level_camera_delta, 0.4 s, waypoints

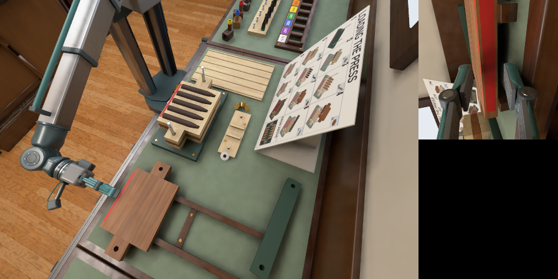R -308 547 111, 90 23 -38, -21 97 9, 34. Base. Camera 580, -4 89 45, 100 4 0

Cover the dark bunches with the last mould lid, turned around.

R524502491500500500500 B500500500
